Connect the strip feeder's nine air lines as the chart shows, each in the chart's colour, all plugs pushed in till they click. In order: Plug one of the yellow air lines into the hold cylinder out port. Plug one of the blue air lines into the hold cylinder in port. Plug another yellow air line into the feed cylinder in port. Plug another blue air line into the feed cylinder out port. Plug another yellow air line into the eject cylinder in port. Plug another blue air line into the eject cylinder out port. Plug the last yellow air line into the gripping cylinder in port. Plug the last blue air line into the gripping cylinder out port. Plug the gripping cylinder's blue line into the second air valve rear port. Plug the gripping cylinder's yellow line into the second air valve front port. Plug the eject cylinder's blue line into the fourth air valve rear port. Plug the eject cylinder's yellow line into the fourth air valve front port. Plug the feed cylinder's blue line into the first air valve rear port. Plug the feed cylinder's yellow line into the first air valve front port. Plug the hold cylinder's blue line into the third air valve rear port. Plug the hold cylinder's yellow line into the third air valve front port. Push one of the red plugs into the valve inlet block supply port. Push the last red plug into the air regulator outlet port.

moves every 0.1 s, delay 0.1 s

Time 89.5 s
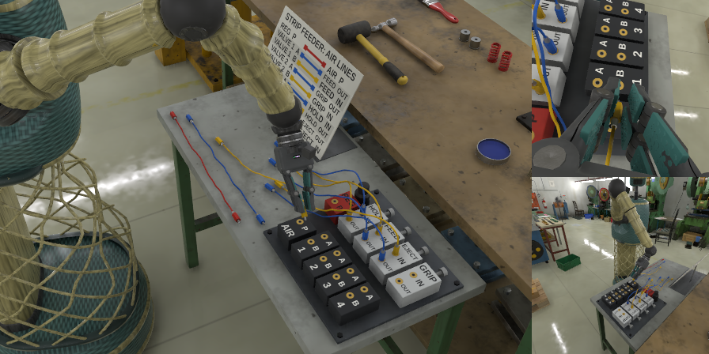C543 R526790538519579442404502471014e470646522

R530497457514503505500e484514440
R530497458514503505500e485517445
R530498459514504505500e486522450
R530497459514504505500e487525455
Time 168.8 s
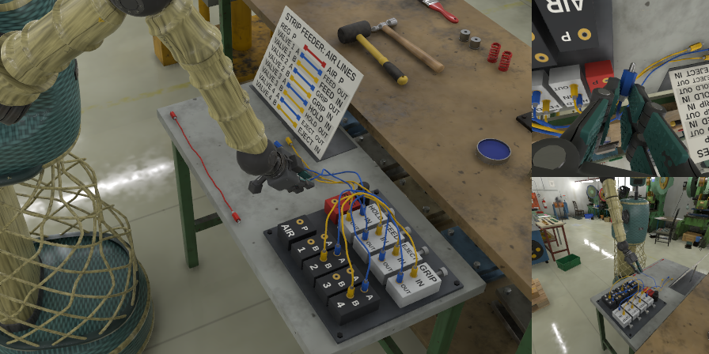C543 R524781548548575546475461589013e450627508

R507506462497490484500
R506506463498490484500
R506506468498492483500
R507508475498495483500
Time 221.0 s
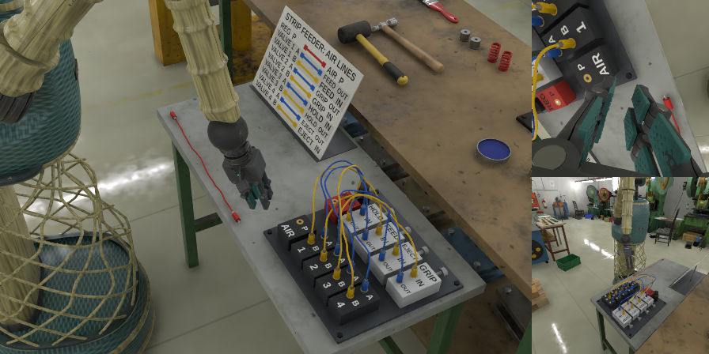C543 R497784542528596509407525527022e447614547

R479510531494483507500
R479510532493483508500
R480510530494484507500e508515445
R480511528494483507500e512517468
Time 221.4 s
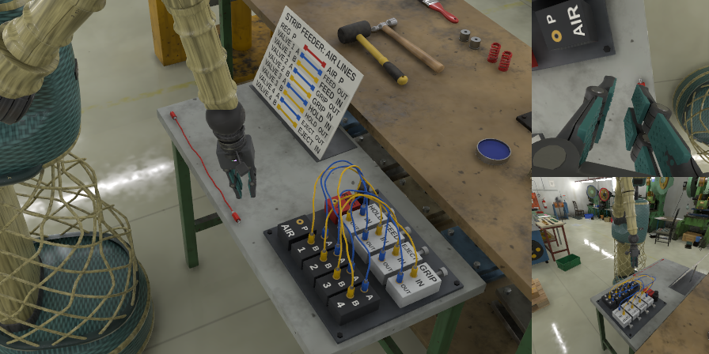C543 R489788556516599504401516501022e448616538

R481513528494483507500e516518490
R483518525495483507500e520520502
R486525517497483506500e523524508
R491530508498484505500e524526508
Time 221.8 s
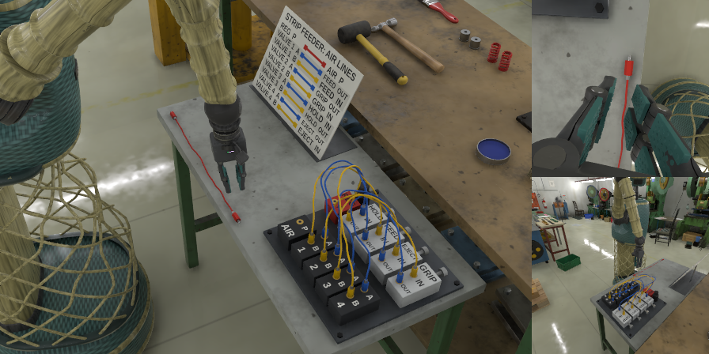C543 R481795567506600499403505474022e455623532

R495530502499486504500
R497523501500490502500
R499513501500494501500
R499505500500497500500
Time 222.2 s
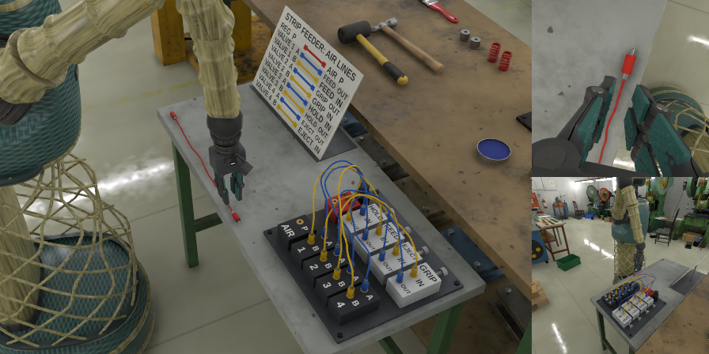C543 R479807568501600498410500457022e464633536

hold
hold
hold
R501504499
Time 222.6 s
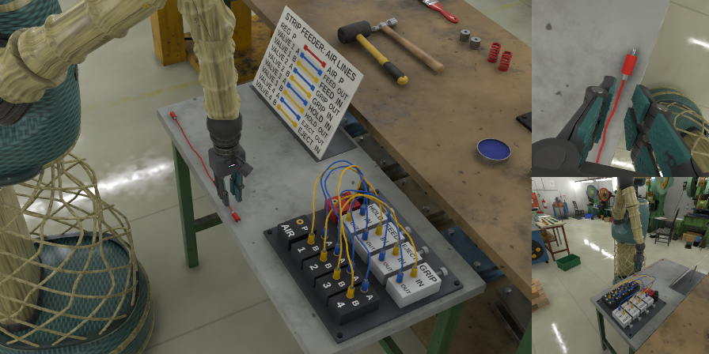C543 R479808568501600498410500456022e465634538

R502508496
R503513494500501500500
R504516493500502500500
R502517495
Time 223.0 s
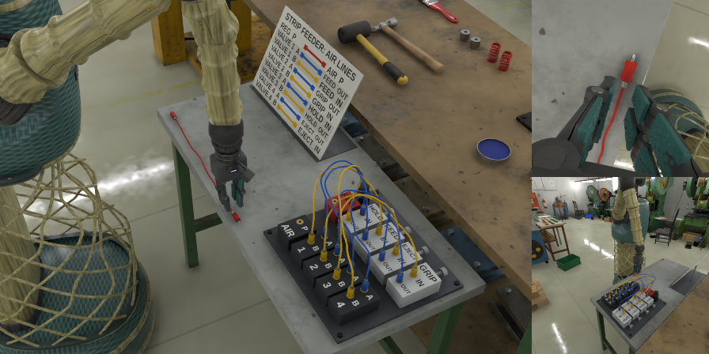C543 R480812566501600498410500457022e466637539

R501514498
R500509500500500500500
R500505500
hold
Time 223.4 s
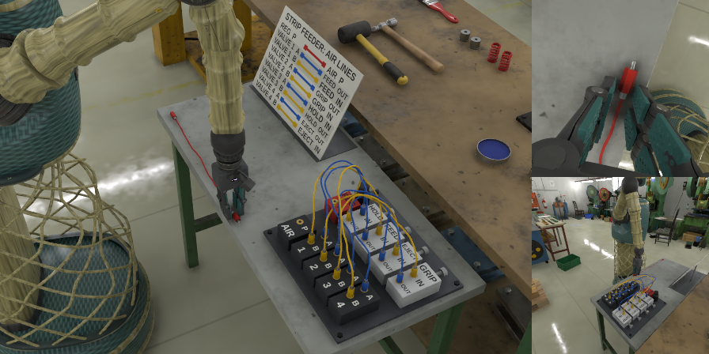C543 R480817565501600498410500457022e470641543

hold
R500500500500500500477
hold
hold
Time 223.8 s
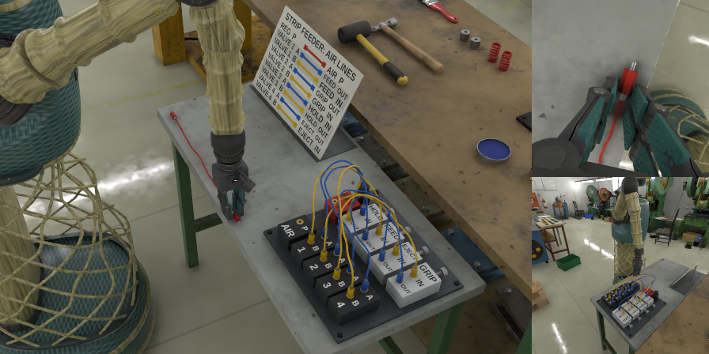C543 R480818564501600498410500457014e470642543

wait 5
R500501500
hold
hold
R500497500
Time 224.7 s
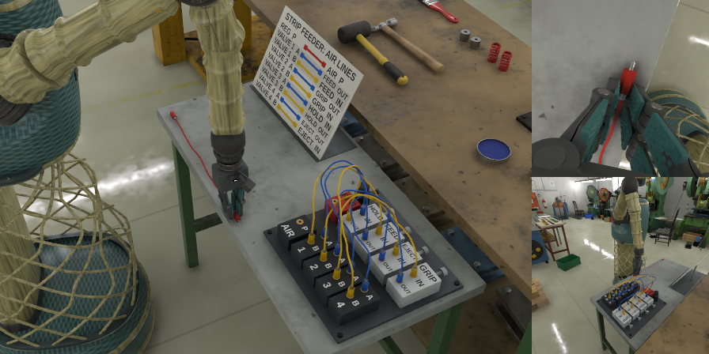C543 R480818564501600498410500457013e470642543

R500493499
R501486499501501500500
R502481499502504499500e489487476
R506479497504508498500e487486469
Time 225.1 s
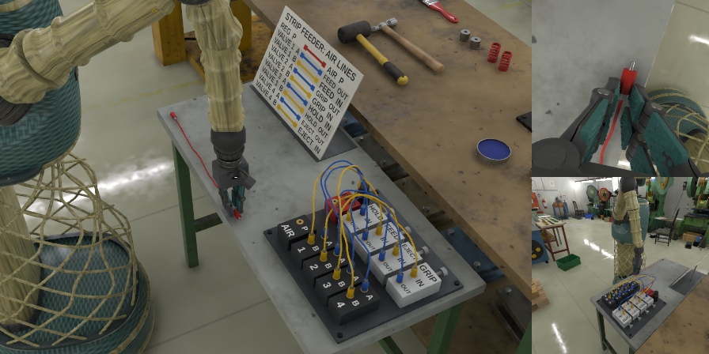C543 R481813564501600499409501459013e468639540

R509479495506511498500e485487466
R511481493508513498500e485488466
R512483492509515497500e485489472
R514483491510516496500e485488478
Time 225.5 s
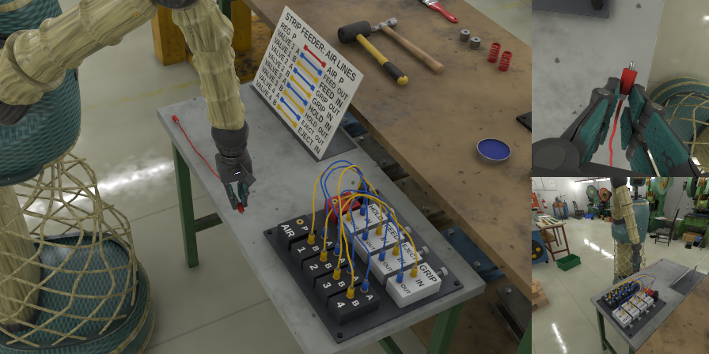C543 R485805562505600508403507475013e462633527

R513484492509516496500e486488486
R513483491509517496500e486486496
R513483491509517497500e487485508
R513483491509516497500e489484511
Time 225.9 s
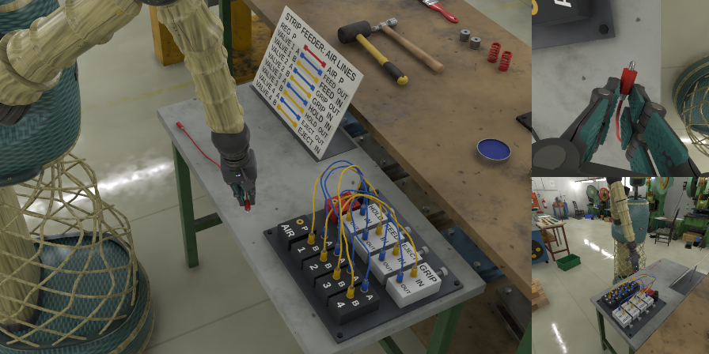C543 R491798558514597520401514502013e456628520

R514483491510516496500e490486510
R513485490510516496500e491489506
R513486490510516496500e492492502
R512489490511515495500e496496499
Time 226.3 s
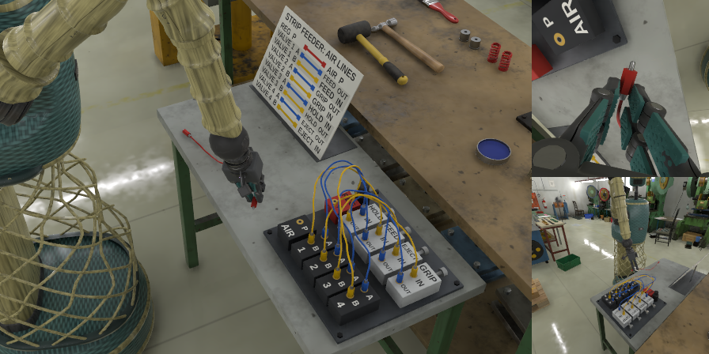C543 R496791553525592529405517528013e451622522

R512492490512514494500e499500495
R512494490512513493500
R512496489512513493500
R511496489513512493500
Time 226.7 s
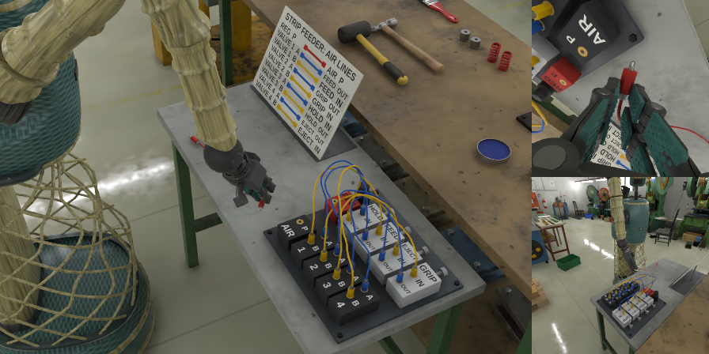C543 R502787549540584537415518550013e450622520

R511496490513512493500
R510497489513513493500
R510497490513513493500
R510497490513513493500
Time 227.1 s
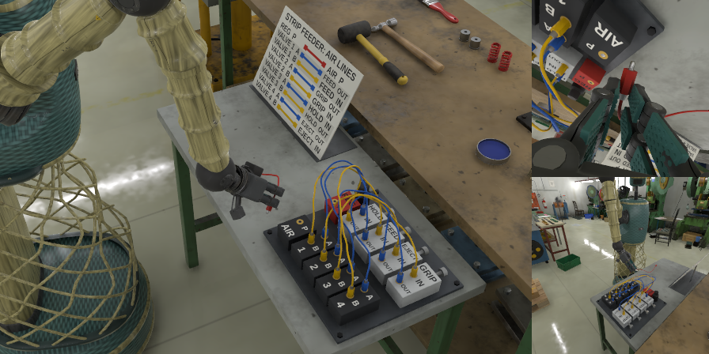C543 R507786544556571543428515568013e450626509

R510497490513512493500
R511499491513512492500
R512503494513511491500
R514509499513509489500
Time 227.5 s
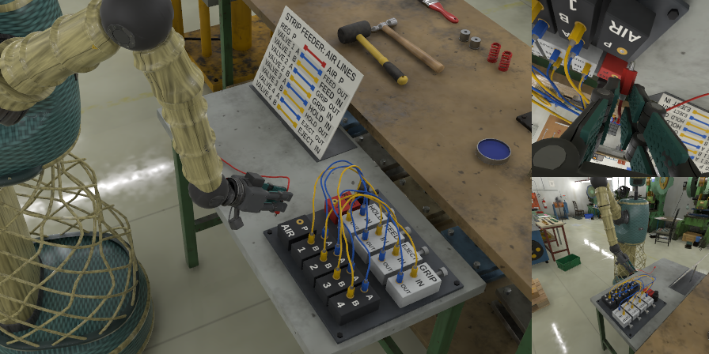C543 R511785539571555544443507582013e450634496

R515513502512508488500
R515516505511506488500
R513516506509505489500
R509512505506503492500
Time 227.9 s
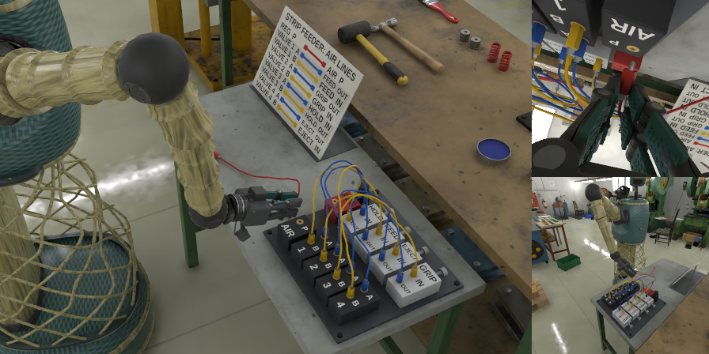C543 R518791540583535543454501589013e456653484

R505507503504501495500
R502502503
hold
hold
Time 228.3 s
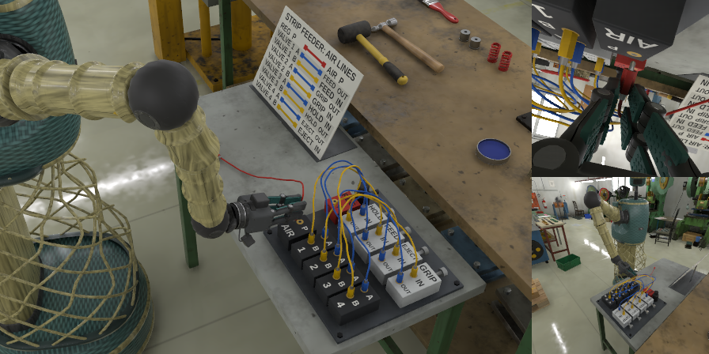C543 R520794541586528542456500590013e459663480

hold
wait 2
R503501502504500493500
R506503504508500486500
R504506502508500484500
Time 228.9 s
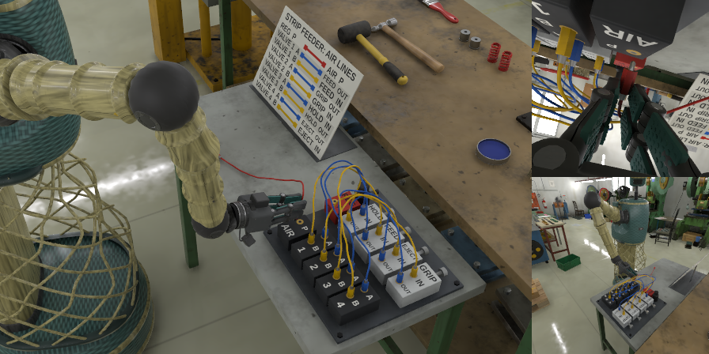C543 R520794541587524543456500590013e460666479

R500507500507500486500
R498506500504500492500
R498505500
R499505500
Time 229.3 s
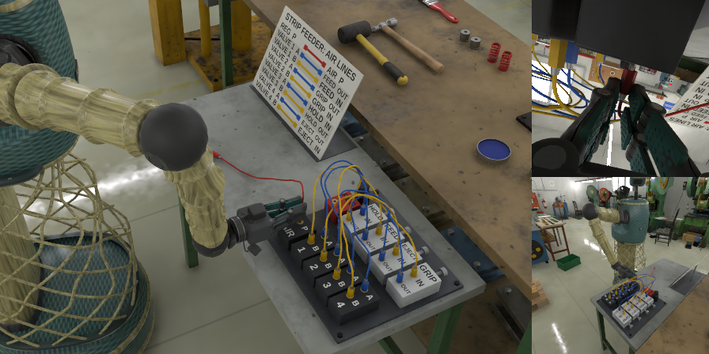C543 R521797541590503544456500590013e462682475

R499506500500500500500
R499507500
R499508500
R499508500
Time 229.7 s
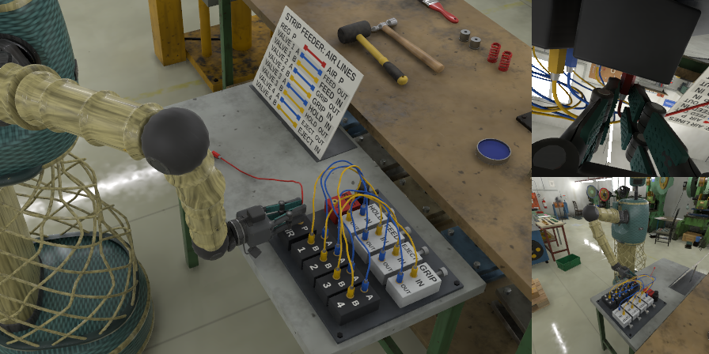C543 R521798541590502544456500590013e463684475

R499509500
hold
hold
R499503500
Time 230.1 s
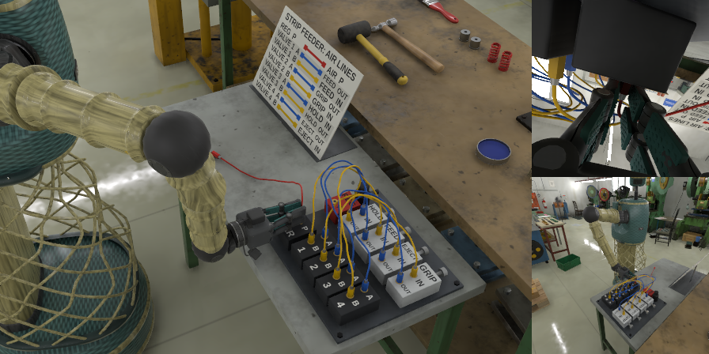C543 R521799541590501544456500590013e464686475

R499501500499500502510
R499500500499500502509
hold
hold
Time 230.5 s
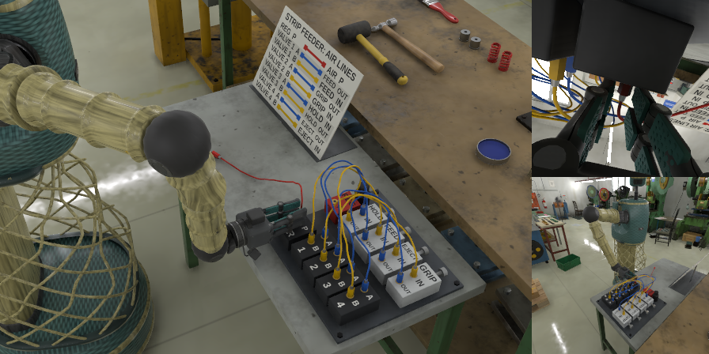C543 R521800541590502544456500590023e463685475

R499499501
R496499499
R493497497
R489494495500499502500
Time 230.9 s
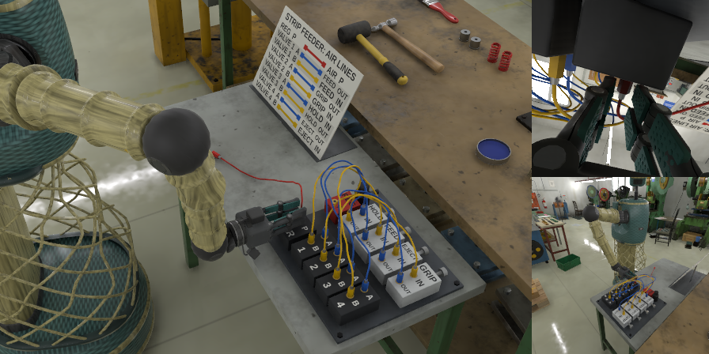C543 R520799541590503544456500590023e463684475

R486490495500497504500
R487486498499495508500
R490483501498493511500
R494481504498491513500
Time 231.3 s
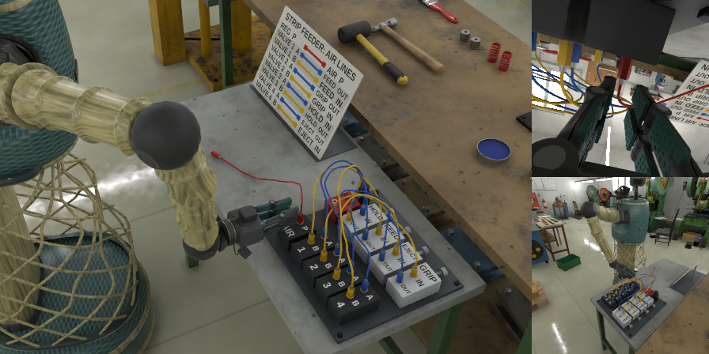C543 R515796539588509547453497588023e459676473

R497480506498490515500
R498480506498490517500
R498480506498491517500
R498480506497491516500
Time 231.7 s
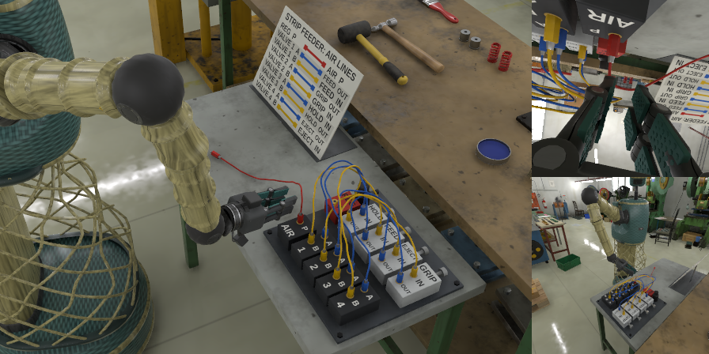C543 R513788541576528559442487581023e453655478

R498481506497490516500
R499481507498490516500
R499482507498490516500
R499482508497490517500
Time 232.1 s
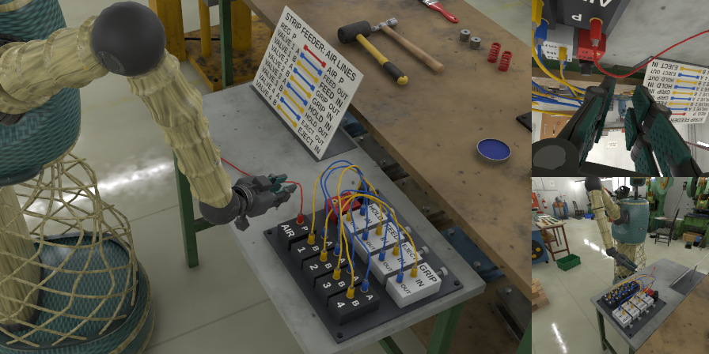C543 R512779544558545567436475572023e447638486

R499482508497490517500
R497484511497492516500
R496488514497495515500
R493494517497499514500
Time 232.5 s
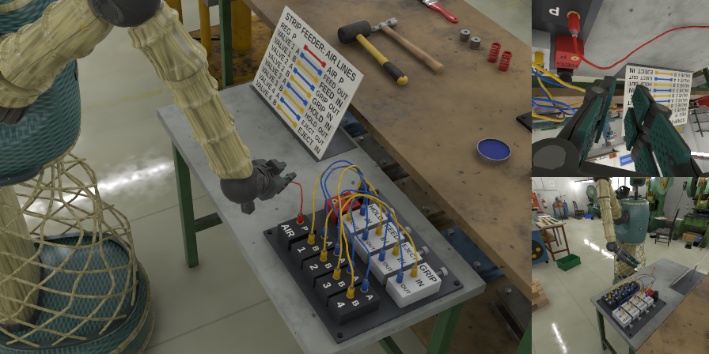C543 R511772547536559572434461564023e446625503

R490500522496504513500e503488539
R487506527495509512500e501489535
R485509529494513511500e501489537
R485510530494514510500e500490538
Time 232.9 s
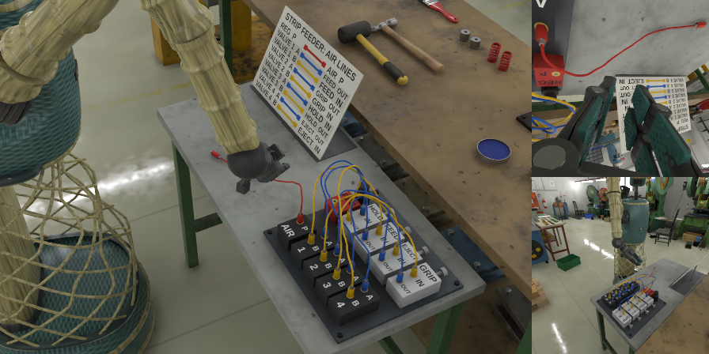C543 R507771556526569567447453570023e447619521

R484510530493514510500e500492539
R484511530493514510500e499493541
R483511529493514511500
R483511529494514511500
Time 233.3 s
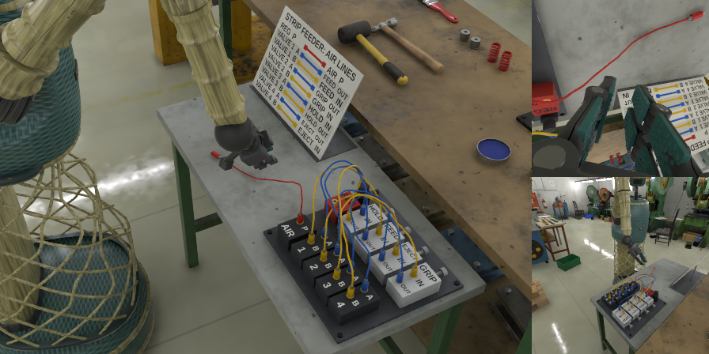C543 R501776569528579554470454583023e448615538

R484510529494514510500
R484511529493514510500
R484511529493514511500
R484510530493514510500
